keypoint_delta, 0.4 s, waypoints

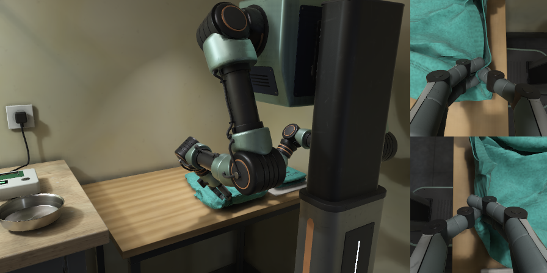R 203 465 1099, -56 77 -30, -52 -5 85, 0, tips 0 -2 144, 12 -6 144, -12 7 148. L 77 465 1026, 51 78 35, 52 5 -85, 0, tips 0 7 144, 12 0 147, -12 -5 145. Base. Camera 520, 0 24 97, 100 -1 0

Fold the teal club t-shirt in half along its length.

R506524488503500499503501499t500510495i500496498m500486494 L506524490501502497501502497t500474484i500522487m500520489 B500500500
